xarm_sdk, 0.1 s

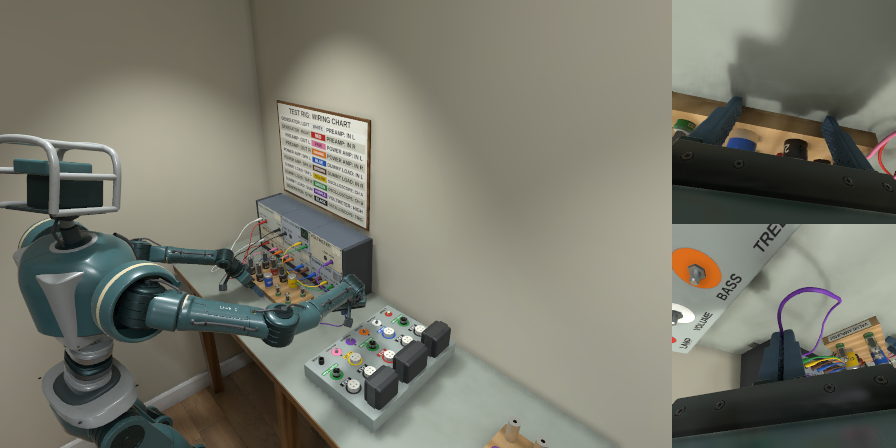R 623 -370 896, 36 40 -84, -75 67 0, 3. L 613 77 815, 48 -12 -87, 24 97 0, 95. Base. Camera -278 -1027 1779, 71 54 -44, 60 -80 -2
right.set_servo_cartesian([622.9, -370.4, 896.5, -179.9, 32.6, -131.7])
right.set_gripper_position(20)
left.set_servo_cartesian([613.2, 77.2, 815.4, -179.9, 29.6, 166.2])
left.set_gripper_position(731)
base.move(0.0, 0.0, 0.0)

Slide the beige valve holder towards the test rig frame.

right.set_servo_cartesian([620.6, -368.2, 893.5, -180.1, 32.2, -132.3])
right.set_gripper_position(0)
left.set_servo_cartesian([612.2, 76.8, 817.4, -179.6, 29.9, 166.4])
base.move(0.1, -0.1, 0.0)
